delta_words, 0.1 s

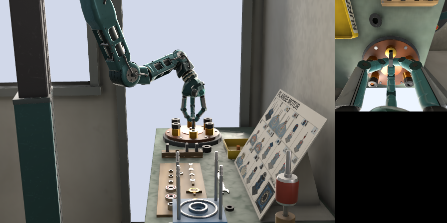R 96 395 1581, -1 100 0, -86 0 51, 6, tips 0 -13 151, 10 6 151, -8 4 150. Camera 505, 0 23 97, 100 2 0

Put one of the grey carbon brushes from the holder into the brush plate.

R right 0 tipaway 0 close 6t500510495i489491493m507495495
